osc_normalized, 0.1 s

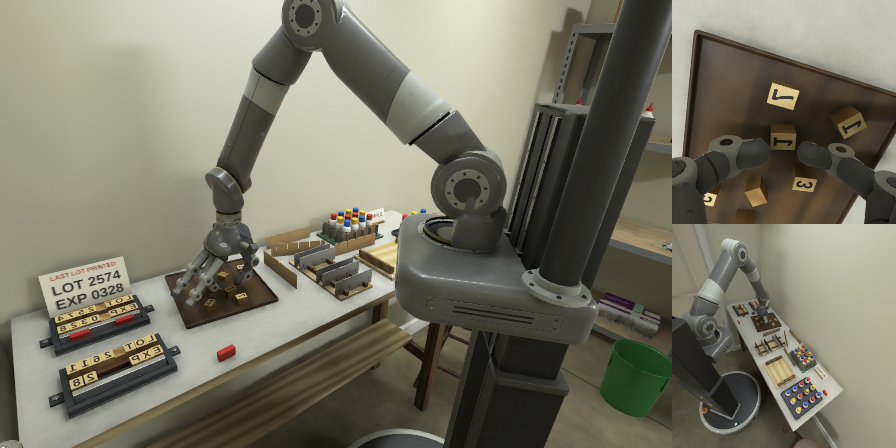R 574 -86 37, 3 4 -100, 53 84 5, 24, tips 0 -25 157, 30 124 157, 0 22 160, -30 125 157. Base. Camera 186 667 571, 15 -91 -39, -98 -18 6

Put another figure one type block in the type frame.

[0.000, -0.003, -0.012, 0.000, 0.000, 0.000, 0.69, 0.000, 0.000, 0.000, 0.000, 0.000, 0.000, 0.000, 0.000, 0.000, 0.000, 0.000, 0.000, 0.000, 0.000, 0.000]
